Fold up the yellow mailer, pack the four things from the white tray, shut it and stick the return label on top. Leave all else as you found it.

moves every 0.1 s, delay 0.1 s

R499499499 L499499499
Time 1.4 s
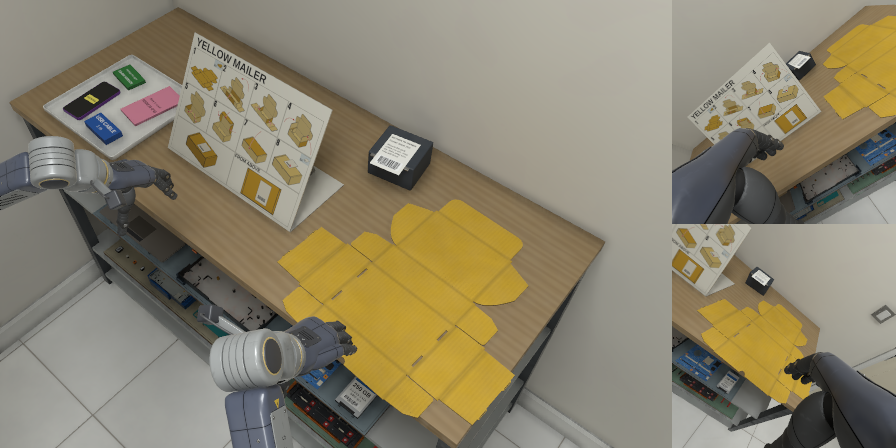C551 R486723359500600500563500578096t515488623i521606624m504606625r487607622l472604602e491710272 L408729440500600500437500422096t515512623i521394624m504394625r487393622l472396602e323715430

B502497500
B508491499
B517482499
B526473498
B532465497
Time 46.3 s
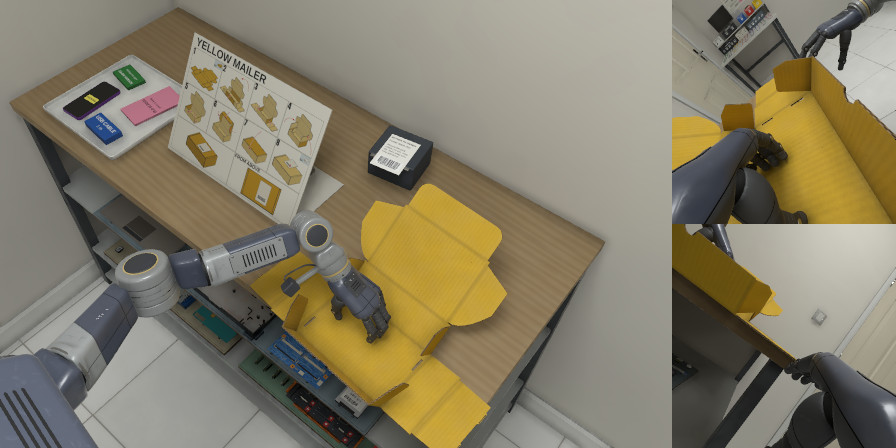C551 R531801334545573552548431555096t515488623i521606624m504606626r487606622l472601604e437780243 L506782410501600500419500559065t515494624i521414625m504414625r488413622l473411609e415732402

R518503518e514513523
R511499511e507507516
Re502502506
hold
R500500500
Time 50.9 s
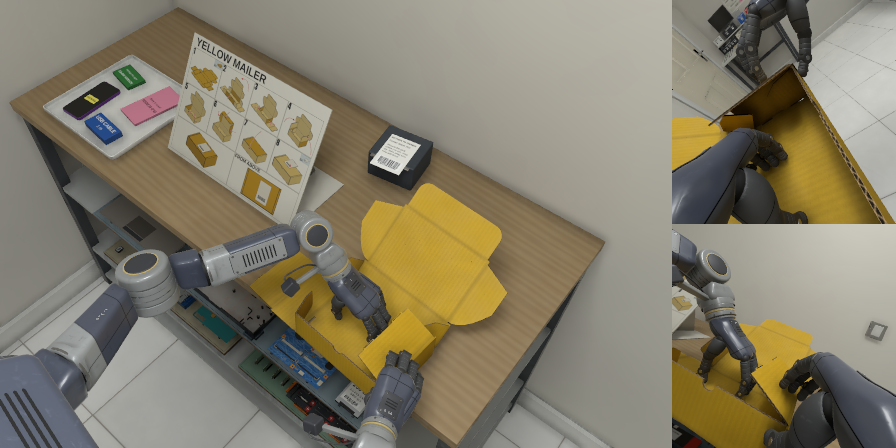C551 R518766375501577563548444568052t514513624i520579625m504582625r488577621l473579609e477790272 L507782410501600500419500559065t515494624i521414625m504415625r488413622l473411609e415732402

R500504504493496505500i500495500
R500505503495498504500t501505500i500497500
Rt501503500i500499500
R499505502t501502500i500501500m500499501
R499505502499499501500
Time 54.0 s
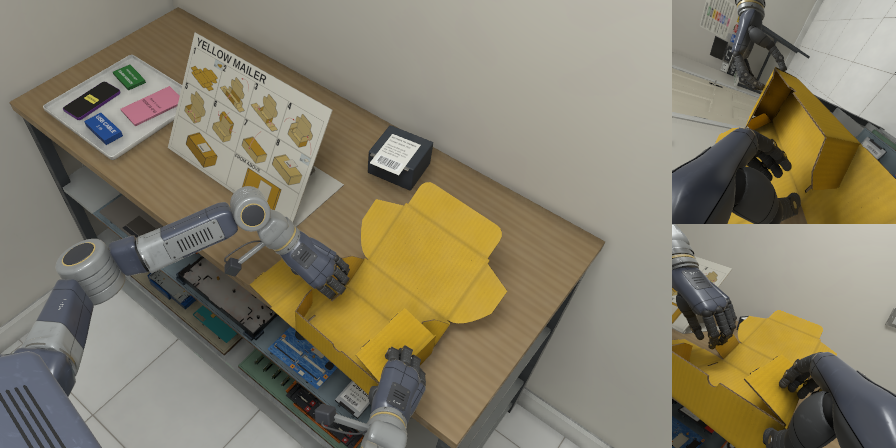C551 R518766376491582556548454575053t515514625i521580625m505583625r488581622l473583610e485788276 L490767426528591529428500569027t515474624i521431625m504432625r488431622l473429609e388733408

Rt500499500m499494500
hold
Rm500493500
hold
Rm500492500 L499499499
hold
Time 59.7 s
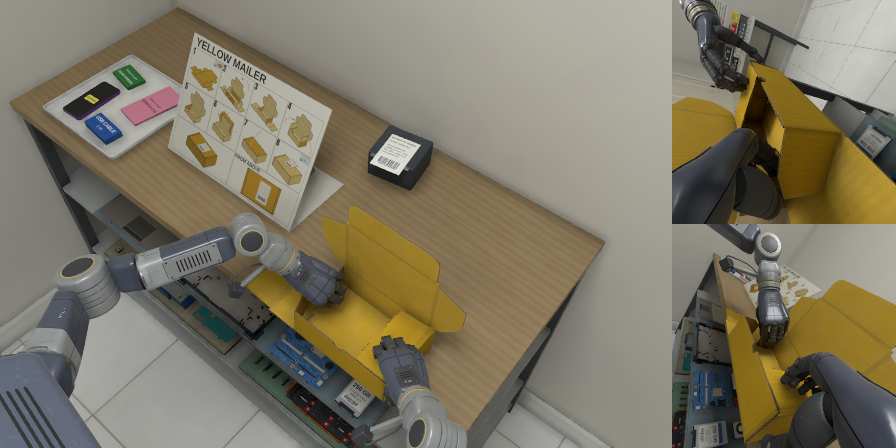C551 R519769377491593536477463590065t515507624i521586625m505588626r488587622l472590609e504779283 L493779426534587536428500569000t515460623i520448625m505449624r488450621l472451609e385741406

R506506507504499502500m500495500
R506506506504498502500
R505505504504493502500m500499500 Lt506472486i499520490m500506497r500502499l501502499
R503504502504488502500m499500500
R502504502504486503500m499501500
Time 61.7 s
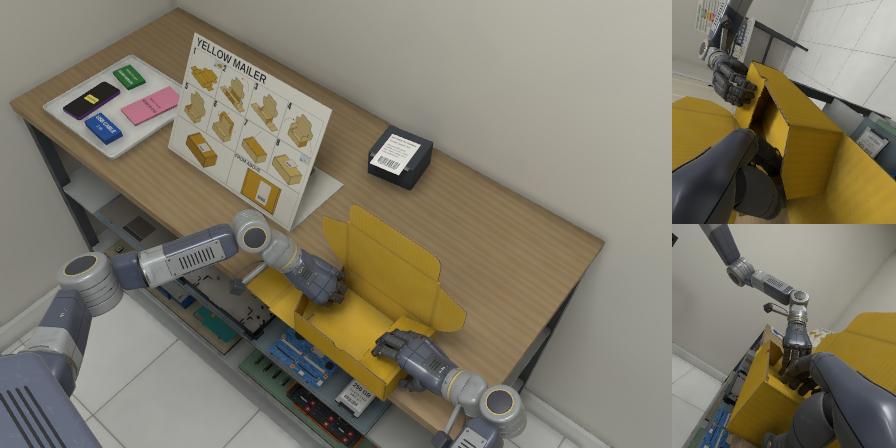C551 R523775384460584536438446557062t515510624i521587625m504587625r488584622l472586610e516765296 L493779426532589533428500570000t515460623i521448625m504449624r488450620l473452608e387740406

R498506501492500491500t500506500r500499500 L500500501496500503500
R498505500493500492500t500506500i500495500m500497500l500499500e506493501
R499506500493500493500t500506500i500496500m500497500l500497500 L499502500499500501500
R499506499493500493500t501506500i500496500m500497500r500499500l500497500
R499505499494500493500i500495500m500497500l500497500
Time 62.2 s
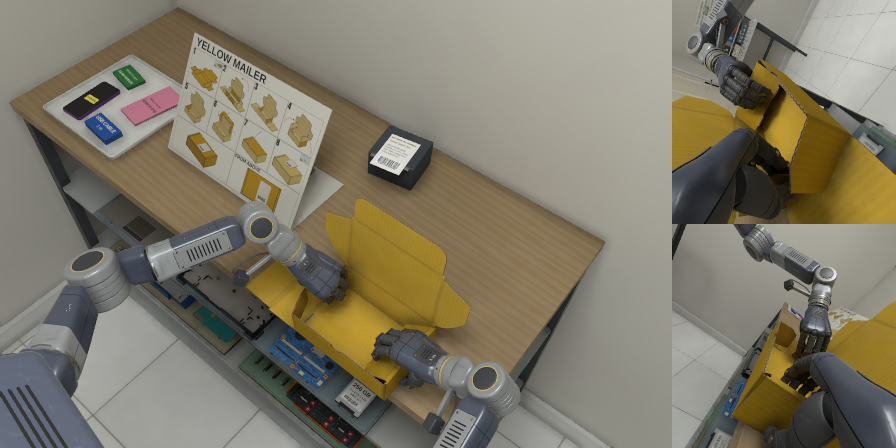C551 R524778384474594523431466563052t515516624i521582625m504584625r488583621l472582609e519761297 L493778426528592529428500569000t516460623i521448625m504449624r488450620l473452608e390738407

R500504499494500493500t500504500i500495500m500496500l500497500 Lt505472486i498521489m500505498r500501500l499500500
R500504499494500493500t500504500i500495500r500499500l500497500
R500504499494500493500t500506499i500495500m500496500l500497500
R500504499494500494500t500507499i500494500m500496500r500499500l500497500
R501503498495500494500t500508499i500493500m500496500r500499500l500497500
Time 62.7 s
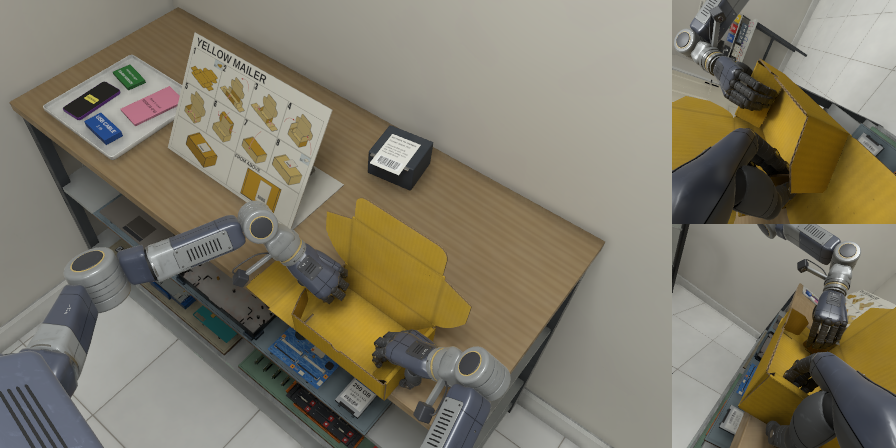C551 R524780384486598511427482566042t515522624i521577625m504579625r488582622l472577609e520759299 L493778426528592528428500569000t515460623i520448625m504449624r487450621l472452609e390738407

R501502498t501508498i500493499m500496499r500498500l500497500
R501501498499500499500t501509498i500493499m500495499l500497500
R502501497t501509498i500493499r500498500l500497500
R502500497t500509498i500493499m500497500r500498500
R502500497t500509498i500492499m500497500r500498500l500497500
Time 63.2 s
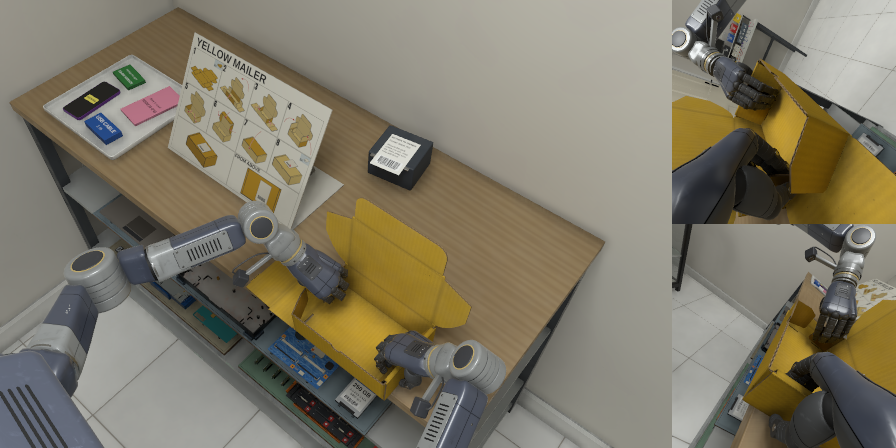C551 R525782383492599506426490567027t516530623i521571625m504572624r488580622l472572609e521758299 L493778426528592528428500569000t515460623i520448625m504449624r487450621l472452609e390738407

R501499497t501509498i500492498m500496500r500498500
R501499498t501509498i499490498m500495499r500498500l500498500
Rt501510497i499488497m500494499r500497500l500498500
Rt501512497i499487497m500494499
Rt501513496i500487497m500494498r500497500l501498500
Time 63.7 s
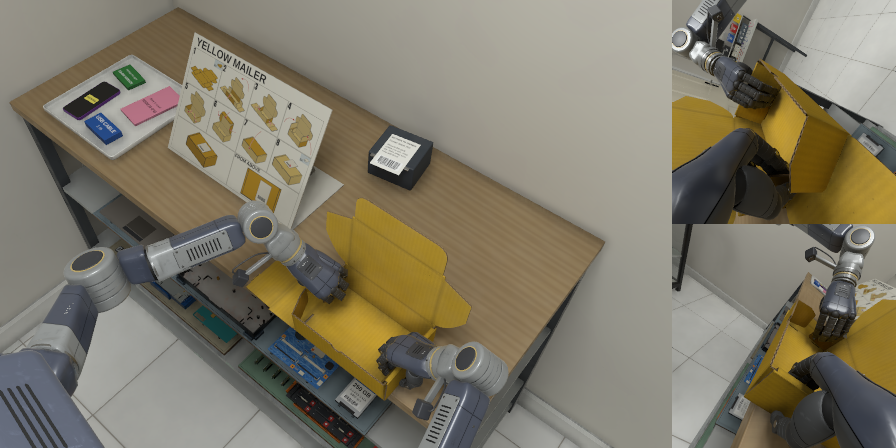C551 R526782382492599506426489567022t515533622i521569625m504570625r488576622l472569609e521758299 L493778426528592528428500569000t515460623i520448625m504449624r487450621l472452609e390738407

Rt502515495m500493498r500497499l501498500
Rt502516494i500487496r500497499l500498500
Rt502517494i500487496m500494498r500497500l500498500
Rt502517494i499487496m501494498
Rt502518493i499487496r500498500
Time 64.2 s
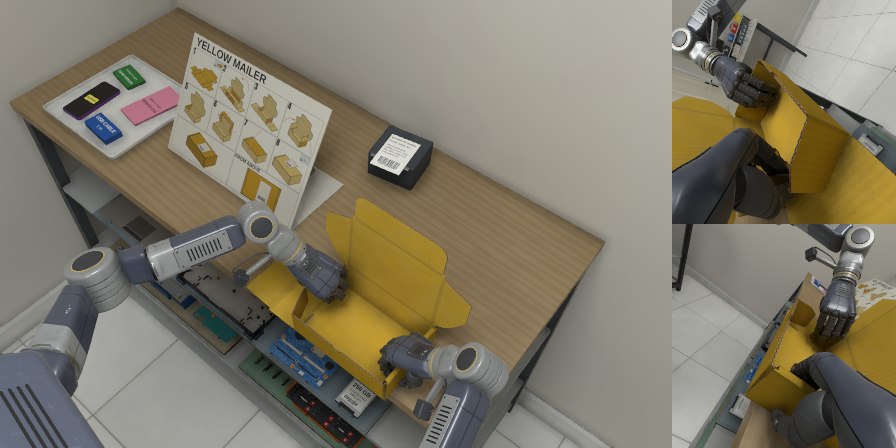C551 R526782382492599506426490567016t515535622i521566624m504567624r488572621l472567609e521758299 L493778426528592528428500569000t515460623i520448625m504449624r487450621l472452609e390738407

R500499500501499501500t502519493i499487496m500494499r500497500l500498500
R500498501502499502500t502519492i500486496
R500498501502500502500t502520492i500486496m500494498r500497500
R500498501502500502500t501518493i500488497m500495499r500497499l500497500 Lt504473487i499522489m500504499r501503499l501500500
R500498500502500502500t501519492i499487496r500497499l500497499
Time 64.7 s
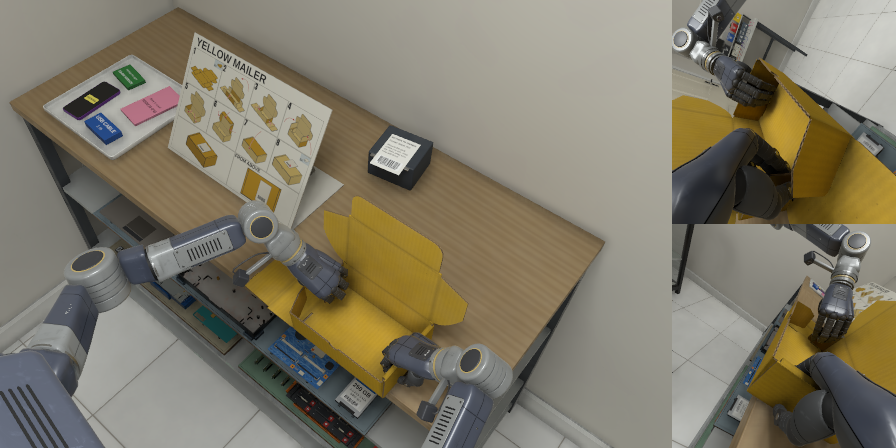C551 R527781382490599508426487566005t516541621i521560624m504562623r488568621l472565609e521758299 L493778427527592528428500569000t515460623i520447625m504449624r488451621l472452608e390738407

Rt502521491i499486495m500495499r500497500l501497499
Rt502523489i499485494m500494498l501497499
Ri500484494m501493498r500498500l501498500
Rr500498500
Rr500498500
Rm500494497r500498500
Rt501524489r500498500
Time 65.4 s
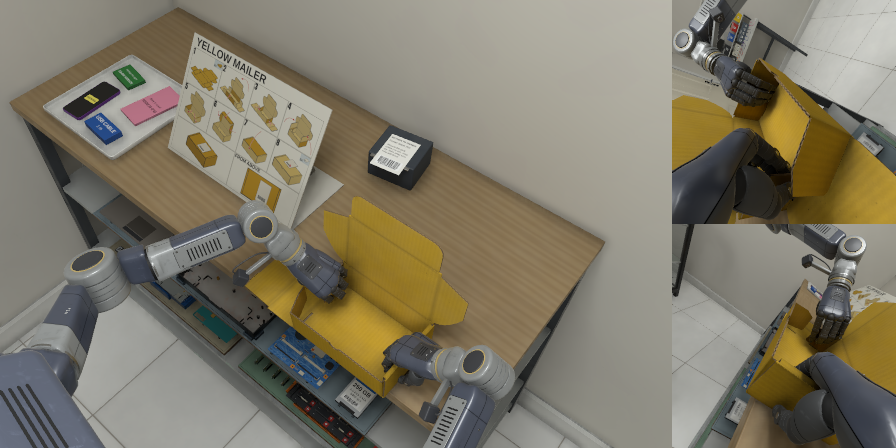C551 R527781382488599509426485566004t516541622i522559624m505560624r488562621l473563609e521758299 L493778427527592528428500569000t515460623i521447625m504449625r488452621l473452608e390738407

R499499499 L499502497
R496499495r500497499 L496502493
R492499492 L492502490
R491499490 L491501488
R493499491 L492501489
R496499495 L496502493
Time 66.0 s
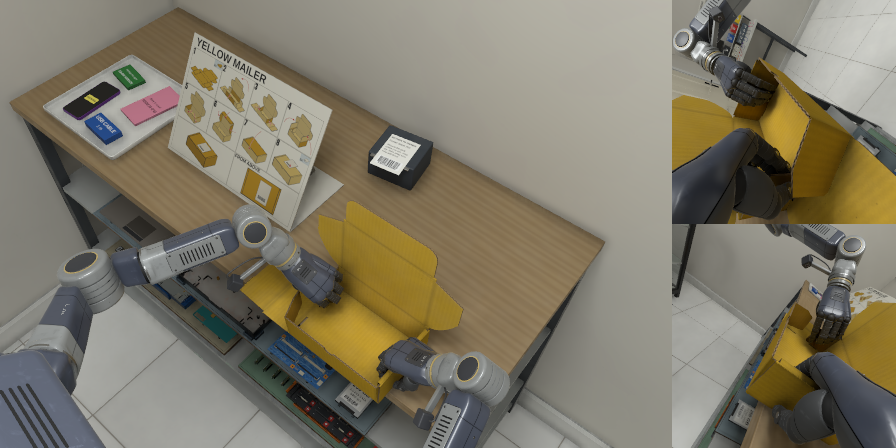C551 R524781379488599510426485566004t516541622i522559624m504560624r488561621l473563609e520761296 L490778424528592529428500569000t515460623i521447626m504449625r488452621l473452608e387739406

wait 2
Rt501521491i499487495
Rt500510497i499494498m500497499r500499500l500499500
Rt500499500i500501500m500501500r500501500l500501500 L499502498
Rt500499500i500502500m500502500r500502500l500502500
Rt500498500i500503500m500503500r500503500l500503500
Rt500497500i500503500m500504500r500504500l500504500 Lt503474488r500503498
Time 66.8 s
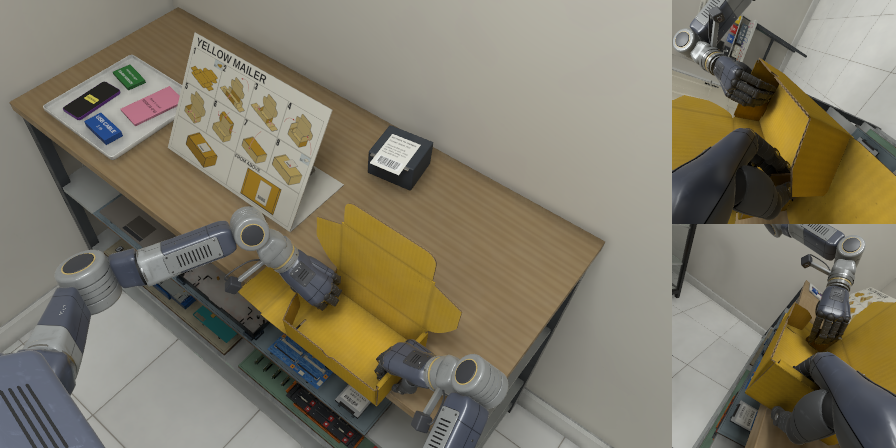C551 R523781378488599510426485566008t516538623i522561625m504561624r488562621l473564609e520762295 L490778423528592529428500569000t515460623i521447625m504449625r488452621l473452608e386739406

Rt499493500i500505500m500504500r500504500l500505500 L499501498
Rt499491501m500503501
Rr500501501
hold
hold
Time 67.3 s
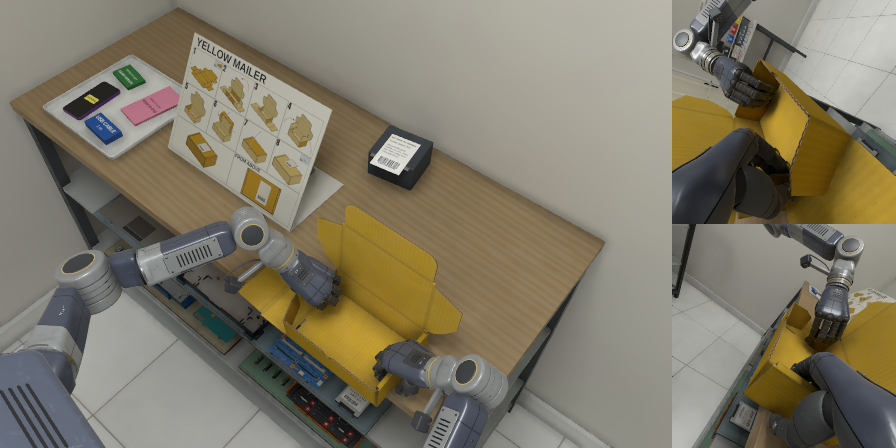C551 R523781379488599510426484566023t515529624i522566625m504566625r488567621l473570609e520762295 L489778423527592528428500569000t515460623i521448625m504449625r488452620l473452608e386739406

R498499500498499498500i499500501
R497497501496499495500t500499500
R496492502495500494500
R496488502495500494500
R498478501496500495500
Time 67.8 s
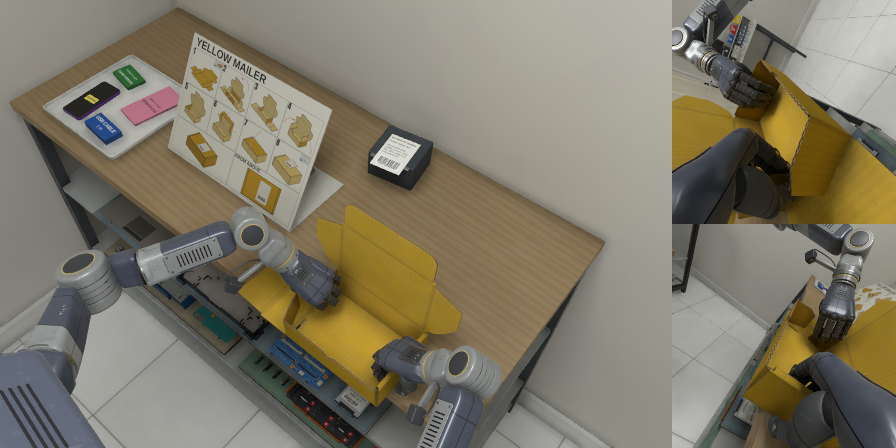C551 R523779379493600505425492566024t515527624i521566626m504566625r488567622l473570609e520760297 L489778423527592528428500569000t515460623i521448625m504449625r488452620l473452608e386739406

R498466500497499497500
R499462500
R500466500499500499500
R506477496e508484503
R514491490e508491495
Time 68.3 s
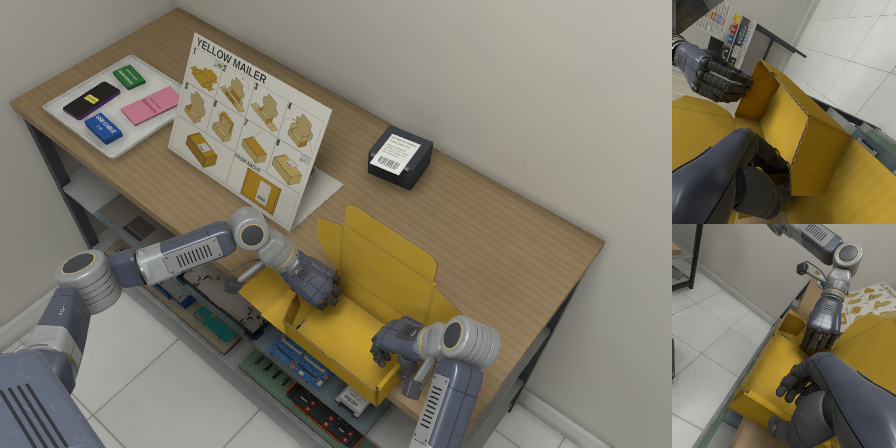C551 R522764380499600500425499566025t515527624i521566626m504566625r488567622l473570609e524750303 L489778423527592528428500569000t515460623i521448625m504449625r488452620l473452608e386739406

R514504490
R506510495
R501514498
R501515497
R502514497i500501500m500501501
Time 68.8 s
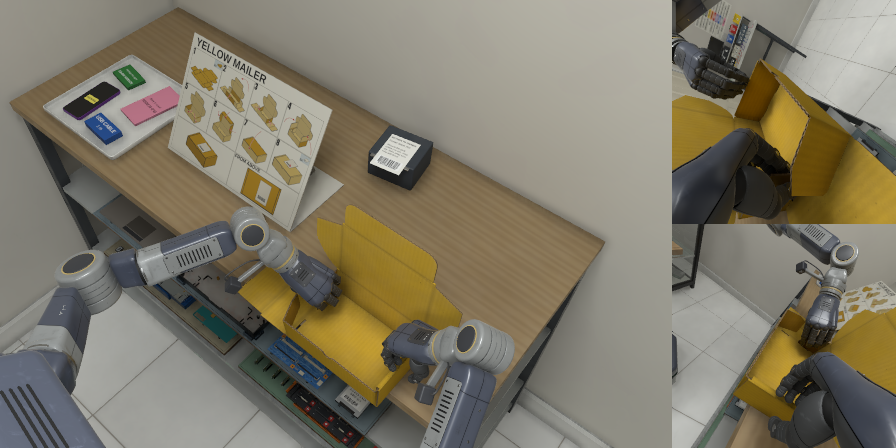C551 R527764377499600500424499566024t515527624i521566626m504566625r488567622l473570609e525750300 L489778423527592528428500569000t515460623i521448625m504449625r488452620l473452608e386739406

R502514497m500502501
Ri501503500
Ri501503501m500504502
Ri501503501
Rt500498500i501506501m499506503r500503500l500502500 L501501500t502476490i498521489
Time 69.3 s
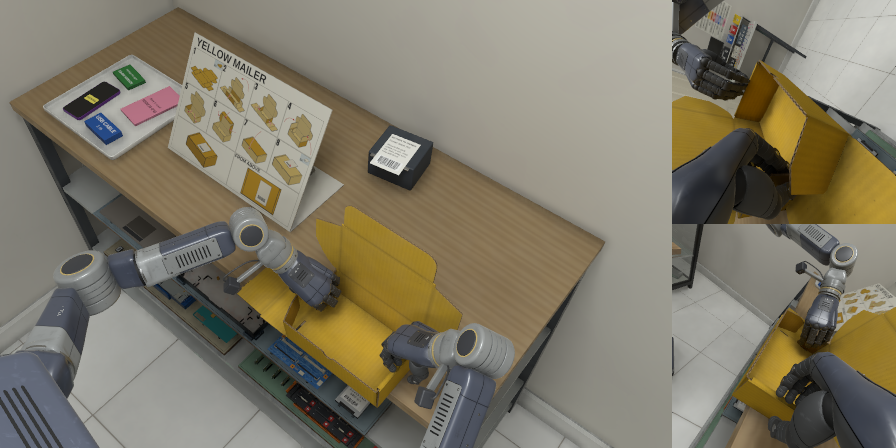C551 R527765377498600502424497566023t515527624i521565624m504565623r488567622l473570609e525751300 L489778422527592528428500569000t515460623i521448625m504449625r488452620l473452609e386739406

R502509497t500489500i501516501m499516503r500511500l500510500 Lt501488496i499511496m500502499r500502499
R502504497t500481500i501527500m499522503r500517500l499518500 Lt500500499i500499500m500499500r500499500
R501498499t500476500i500535498m499532502r500523500l500519498 L498491498t500501500i500498500m500498500r500498500l500498500
R498490501t500481500i499519499m499539499r500519500l500514497 L494476494t500502500i500497500m500497500r500497500l500497500e494486504
R493487505499501499500i499505501m500520499 L490465492499497500500t500503500i500497500m500496500r500496500l499495500e490481505
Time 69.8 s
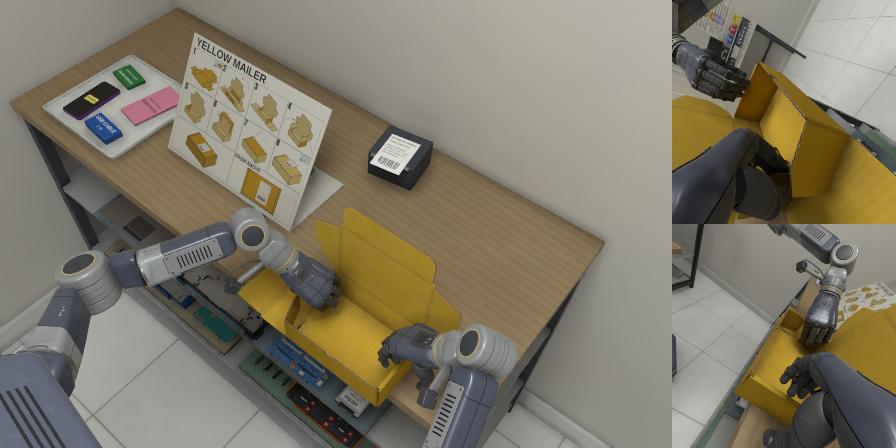C551 R528765376499600500425499566065t515509625i522592625m504585626r488585622l472588609e526750300 L489778422527592528428500569001t515462623i521446626m503448625r487450620l473452608e386739406

R489489509i500496502m501500500 L487464491497492500500t500509500i500491500m500489500r500492500l498488501e488483504
R486495513500502499500i500496501m501491501l500502499 L488474495496488500500t500519500i500483500m500482500r500481501l499478501
R486499515500502500500 L492488502495485501500t500523501i500478500m500481501r500479501l500477501
R486502516500502500500l500501500 L494496506494484501500t500515501m501485501l500484500
R487502516500502500500l500500501 L494499506494483501500m501490500r500488500l501489499
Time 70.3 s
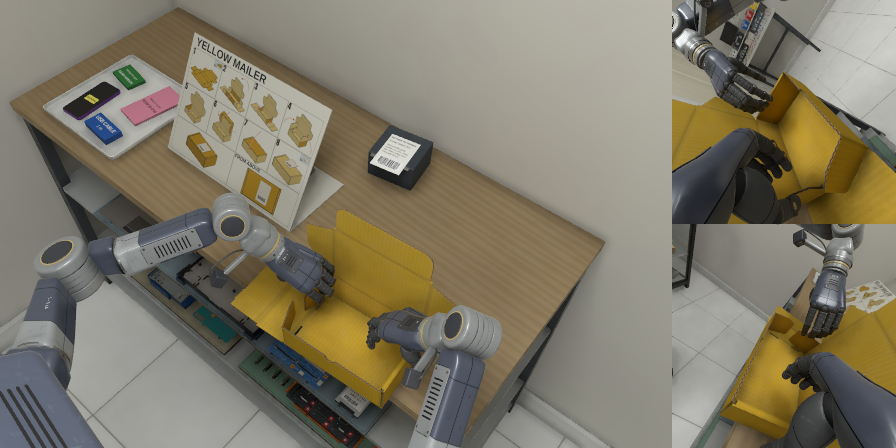C551 R522761382499600499426500568084t515498624i521596625m504597625r488596622l473595606e524748305 L484764420522594527417503556037t515480624i521428626m503429625r487431621l471429610e379731408

R486502515500502500500l500501500 L494499505494483501500t500501500
R486502514501502500500 L493498505494483501500e494492501
R487506513 L493498505494483501500
R489511512500501500500 L493498506494483501500
R491515509500501500500 L493499506494484501500
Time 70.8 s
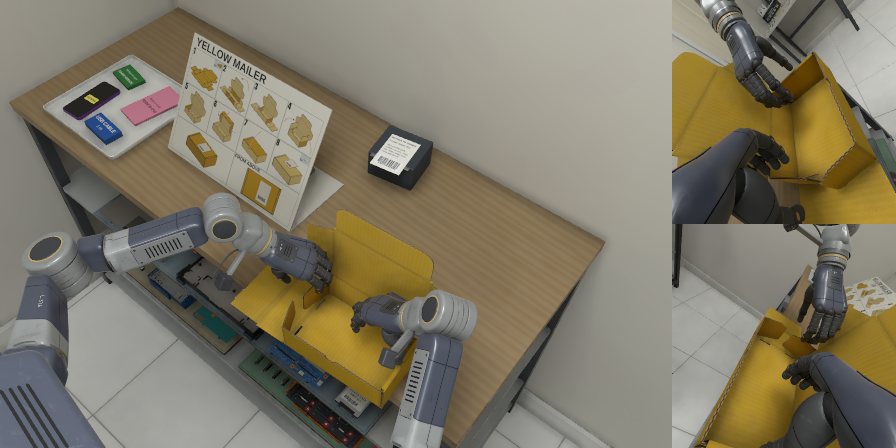C551 R516762390499600499429500570084t515498624i521596625m504596625r488596622l473597606e521747310 L480763423513597522405506530052t515487624i521420626m504420625r487420621l473418609e375729408

R493518505 L493499506494484501500
R495519502 L494499505494483501500
R496519502 L494498505495483501500
R497519501 L493498506495483501500e499490501
R497518501 L493499506494483501500
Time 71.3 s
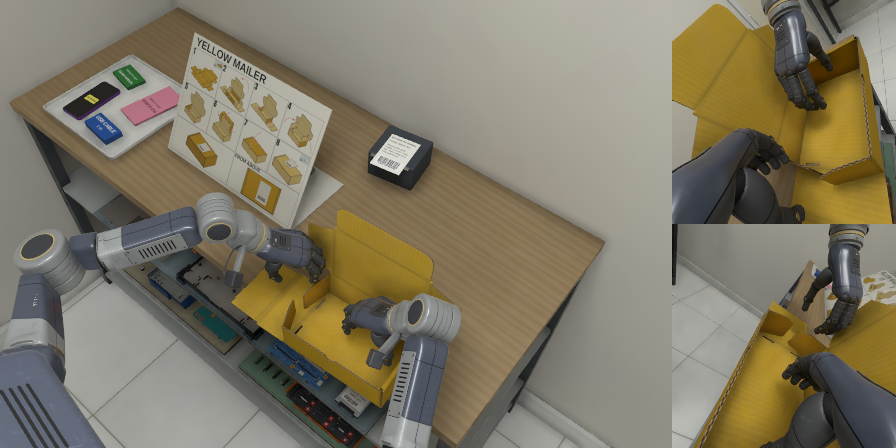C551 R512773394499600499429500571084t515498624i521596625m504596625r488596622l473597606e518752310 L476763427505599512400506495052t515487624i521420626m504419625r487420621l473418609e372727408

R497515501 L493499506494483501500
R498512500 L493498506494483501500
R499510499 L495501504495483501500
R499508499e501501498 L497505501496483501500
R499507499 L501509498498483501500
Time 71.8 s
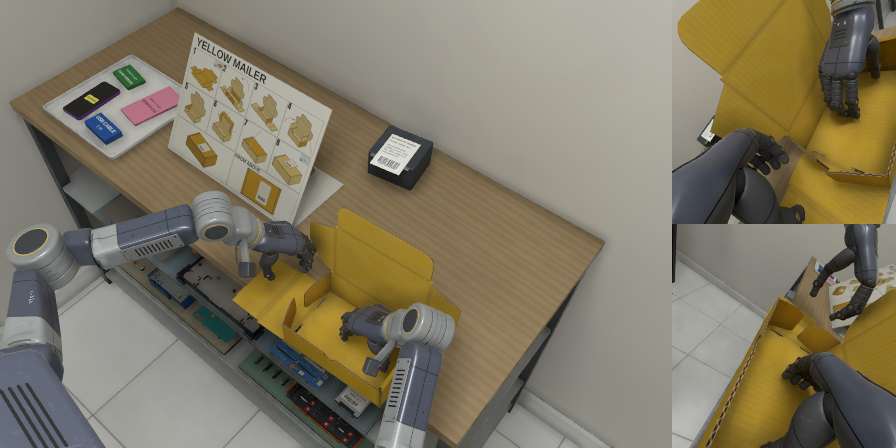C551 R511781395499600499429500571084t515498624i521596625m504596625r488596622l473597606e516755309 L473763430501600502407502463052t515487624i521420626m504419625r487420621l473418609e371723408

R500506498 L504514495499482501500e509497502
R500508498m500500501 L507517493500482500500e511500502
R500511498 L507517493500482500500e514502502
R501512498 L507516494500484500500
R501513498 L507515495500486500500
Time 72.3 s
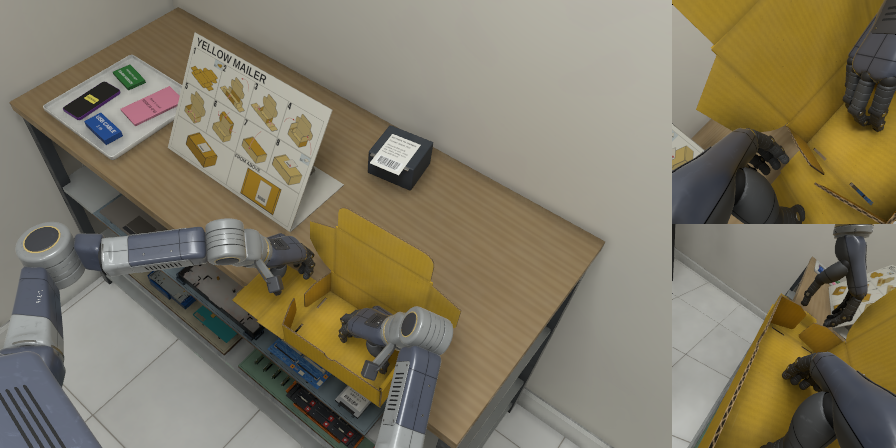C551 R510782396499600501429499571084t515497624i521596625m504595624r488596622l473597606e516755309 L474770428500600500425500434052t515487624i521420626m504419625r487420621l473418609e375723409

Rm499501502 L505510496500490500500
L503504498501495500500
Rt500502501
L500500500
Rt500503501 Ll500499500
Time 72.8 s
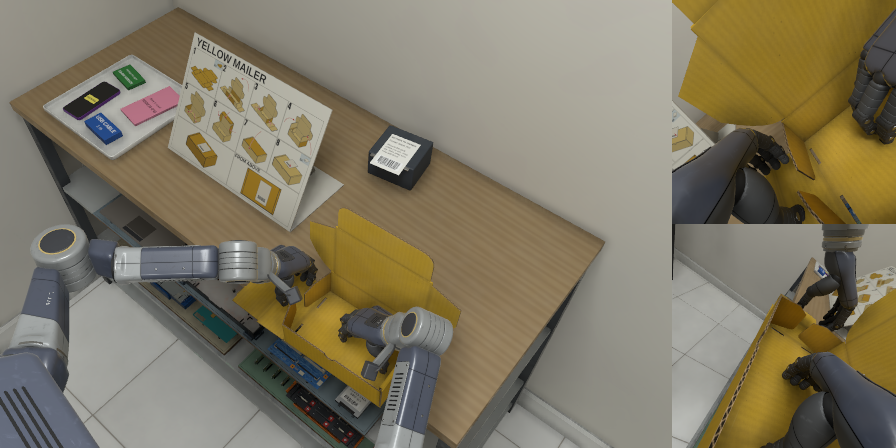C551 R510782396499600501429499570084t515496624i521596625m504595625r488596622l473597606e516755309 L476775426500600501436501423052t515487624i521420626m504419625r487420621l473418609e380725409

Rt500503500m499502502 L505500492500498500500t500508500i500491500m500492500r500491500l500494500
Rm499503502 L512500478499495500500t500517500i500483500m500483500r500483500l500488498
L518500472500495500500t500522499i500477499m500477500r500478500l500484495e524497501
L522500476t501515499i500484498m500483500l500488495e528496500
Rt500503501 L522500482t501512498i500490498l500491496e526498499
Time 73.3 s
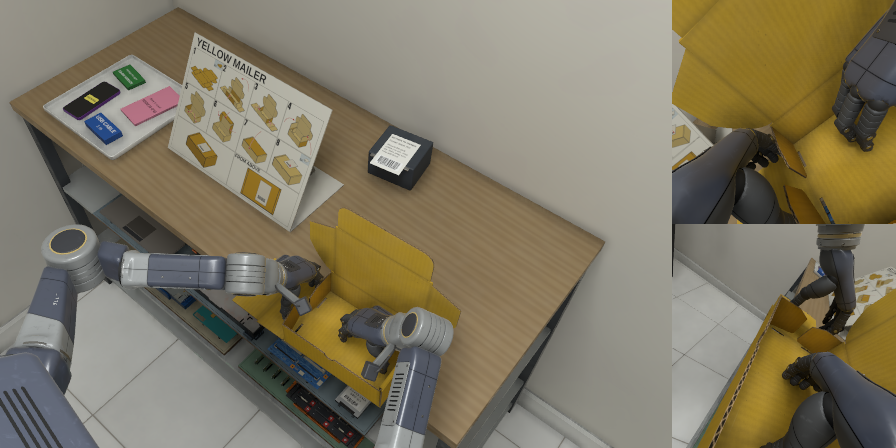C551 R510782396499600502429498570084t515497624i521596625m504595625r488596622l473597606e516755309 L480775419501600500440501420085t514503625i521402626m504403626r487403622l473405607e386725409

Rt500504501m498503501 L520500485t502508498r500496500l499495497e523500498
Rm498504501 L516499488t505508498i501496499e519499498
L512500491t505507498i502497499
L509500493
Rm498504501 L508500493m500498499
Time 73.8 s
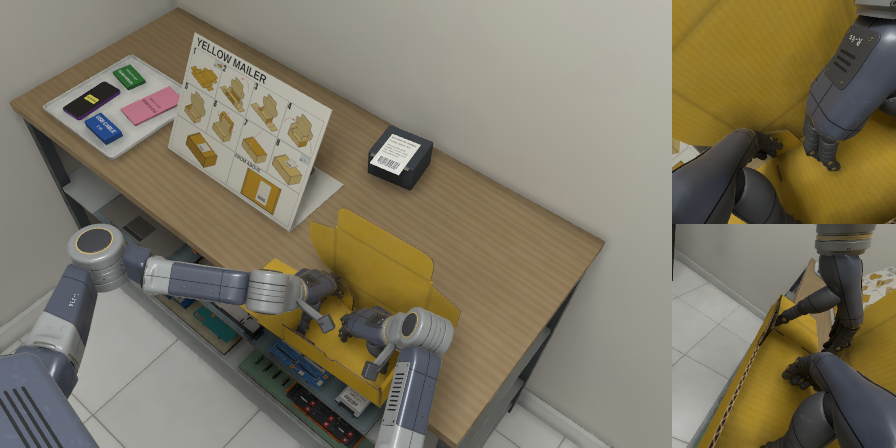C551 R510782396499600501429498570084t515497624i521596625m504595625r488596622l473597606e516755309 L489775412500600501440501420096t513511623i521393624m504395626r487393622l472396602e396724409

Rt500504500 L507500494t505507497i500501500
L505501494i499502501
L504501495t505508497
L504500494t506509497
Rt500505501 L504500495t506510497m501497500
